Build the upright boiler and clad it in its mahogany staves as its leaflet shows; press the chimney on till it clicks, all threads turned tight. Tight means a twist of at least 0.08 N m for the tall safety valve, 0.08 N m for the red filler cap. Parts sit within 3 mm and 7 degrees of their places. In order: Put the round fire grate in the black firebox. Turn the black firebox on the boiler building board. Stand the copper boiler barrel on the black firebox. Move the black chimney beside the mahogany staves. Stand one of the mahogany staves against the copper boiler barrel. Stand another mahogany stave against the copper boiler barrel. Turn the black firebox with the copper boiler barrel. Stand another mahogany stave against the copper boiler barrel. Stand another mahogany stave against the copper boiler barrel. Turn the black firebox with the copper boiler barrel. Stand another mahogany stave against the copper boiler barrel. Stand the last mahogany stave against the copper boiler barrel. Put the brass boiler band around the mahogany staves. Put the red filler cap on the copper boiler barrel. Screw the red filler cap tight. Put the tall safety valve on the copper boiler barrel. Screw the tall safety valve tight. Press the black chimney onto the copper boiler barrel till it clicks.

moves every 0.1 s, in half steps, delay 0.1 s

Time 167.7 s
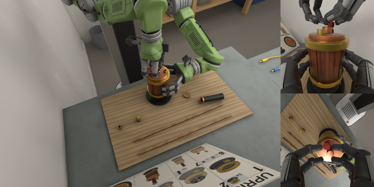C554 R499611354499600500520500598021t518482630i518519631m482518630r482482630e447569407 L502631355406504465465500594079t518545646i518450647m482450646r482545646e530589436

R494498519501376498500e494504510
R492498520501376498500e491502511
R489498517500378500500e489502511 Le500502500
R485500516500378500500e489508511
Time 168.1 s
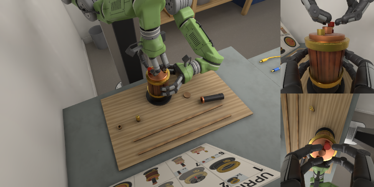C554 R498611358500600500438500578021t518482630i518519631m482518630r482482630e446570409 L502631355406504465465500594079t518545646i518450647m482450646r482545646e530589436

R485498511500390500500e491516505 Le500502500
R486498507500414500500
R490500503500446500500
R495500502500476500500
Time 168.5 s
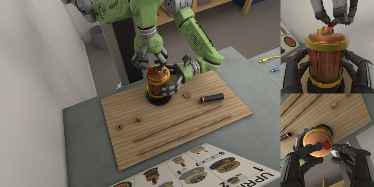C554 R496611359500600500402500519021t518482630i518519631m482518630r482482630e444572411 L502631355406504465465500594079t518545646i518450647m482450646r482545646e530589436

hold
hold
R499498502500500500500
Rt500505500i500495500m500496500r500505500
R497500501
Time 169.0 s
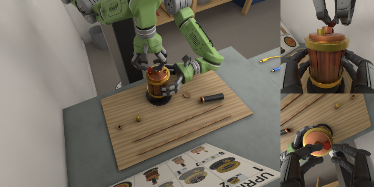C554 R496611359500600500401500513019t518483630i518518631m482517630r482483630e444573411 L502631355406504465465500594079t518545646i518450647m482450646r482545646e530589436

R497500501500502500500i500495500m500496500
Rt500500501i500500499m500496500r500505500
Rt500498500m500496500r500505500
Ri500501500m500496501
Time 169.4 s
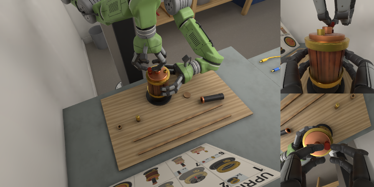C554 R495611359500600500401500514015t518485631i518516630m482512630r482489630e444573411 L502631355406504465465500594079t518545646i518450647m482450646r482545646e530589436

Rm500495500r500505500
Rm500495500r500505500
R499498502500512500500m500495500
R504498501500536500500t500503499i500497499m500498499r500501499
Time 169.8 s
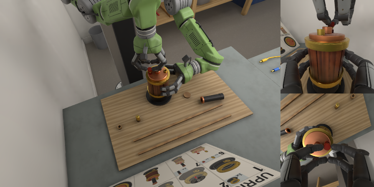C554 R495612359500600500401500514017t518484631i518517631m482508631r482494631e444573411 L502631355406504465465500594079t518545646i518450647m482450646r482545646e530589436

R507500499500566500500t500505498i500493497m500495497r500504497
R510500496500596500500t500506498i500492497m500494496r500506496
R512498492500616500500
R512498487500622500500
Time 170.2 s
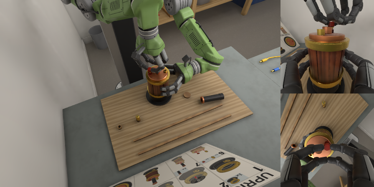C554 R497612358500600500422500563012t518486630i518514630m482506630r482494630e444570411 L502631355406504465465500594079t518545646i518450647m482450646r482545646e530589436

R508500486500622500500
R504500484498622499500
R500500485498622499500
R496498483500620500500e502482490
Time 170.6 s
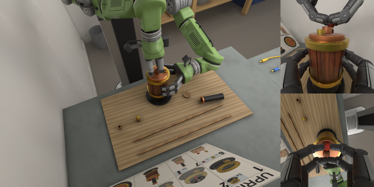C554 R499612354500600500508500600012t518486630i518514630m482506630r482494630e446563409 L502631355406504465465500594079t518545646i518450647m482450646r482545646e530589436

R493498484500622500500e502492490
R488500487500624500500e499498491
R485500490498622499500e496500494
R484500491500622500500e495502496
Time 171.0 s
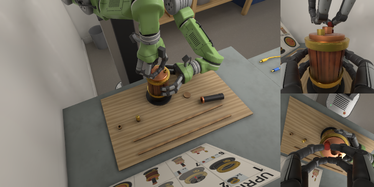C554 R497612351500600500575500566012t518486630i518514631m482506630r482494630e446562407 L502631355406504465465500594079t518545646i518450647m482450646r482545646e530589436

R483500495500622500500e494508498
R481500499500622500500e491508501
R481500503500622500500e489506506
R482500508500622500500e491512507 Le501496498
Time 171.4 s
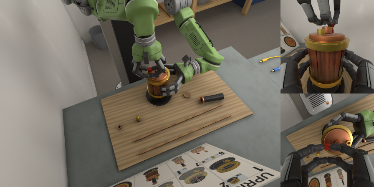C554 R494612351500600500597500475012t518486630i518514630m482506630r482494630e444563408 L502631355406504465465500594079t518545646i518450647m482450646r482545646e530589436

R483500510500622500500e491516507 Le501496498
R484500513500622500500e490510509
R487500516500622500500e492510510 Le501496496
R491500518500624500500
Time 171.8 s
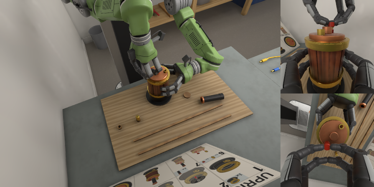C554 R491612353500600500544500410012t518486630i518514630m482506630r482494630e441565410 L502631355406504465465500594079t518545646i518450647m482450646r482545646e530589436

R496500520500624500500
R498500521500622500500
R503500520500622500500 Le499508502
R506500517502622501500
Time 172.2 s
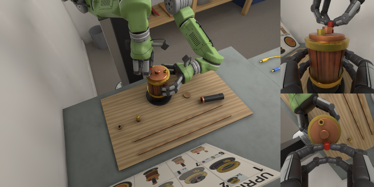C554 R491612356500600499459500409012t518486630i518514630m482506630r482494630e439562413 L502631355406504465465500594079t518545646i518450647m482450646r482545646e530589436

R508500516502610501500
R506500511500586500500
R503500508500556500500
R500500504500526500500
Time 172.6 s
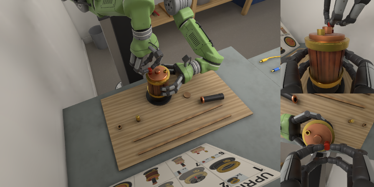C554 R492612358500600500415500447012t518486630i518514630m482506630r482494630e440562414 L502631355406504465465500594079t518545646i518450647m482450646r482545646e530590436

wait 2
Ri500496498m500496498r500504498
Rt500501499i500498499m500499499r500501499
Rt500499500i500501500m500501500r500499500
Rt500498500i500501500m500501500r500499500
Rt500498500i500502500m500502500r500498500
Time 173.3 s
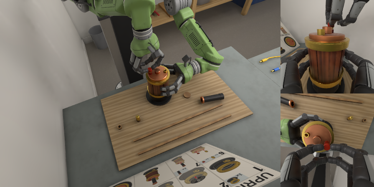C554 R492612359500600500412500453015t518484630i518515631m482508630r482493630e440562414 L502631355406504465465500594079t518545646i518450647m482450646r482545646e530590436

Rt500498500i500503500m500502500r500498500
Rt500495501i500506500m500507500r500493500
R499498502t500496500i500504500m500509500r500490500
Rt500498500i500501500m500508500
Rt500501500i500498500
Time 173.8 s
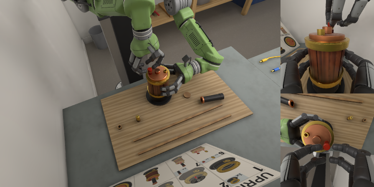C554 R492612359500600500412500453024t518480631i518520631m482515630r482486630e440562414 L502631355406504465465500594079t518545646i518450647m482450646r482545646e530590436

R499498502500496500500t500502500i500498500e501508498
R496498500500478500500
R493498497500452500500
R490496492500420500500
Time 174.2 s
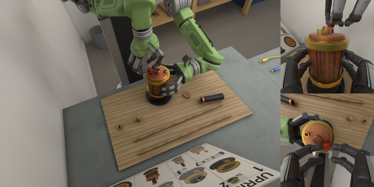C554 R492612359500600500415500448021t518481631i518518631m482518630r482482630e440563414 L502631355406504465465500594079t518545646i518450647m482450646r482545646e530590437

R489498489500394500500
R490498487500380500500
R493500484501376498500
R496500483501376498500
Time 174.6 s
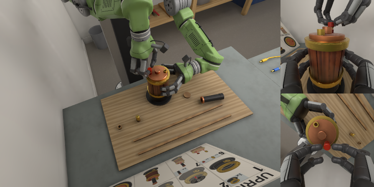C554 R491612356499600500467500406021t518482631i518518631m482518630r482482630e440566412 L502631355406504465465500594079t518545646i518450647m482450646r482545646e530590437

R500498483498378499500
R506498485498378499500
R510498487500378500500e513502484
R511498489500378500500e514496486
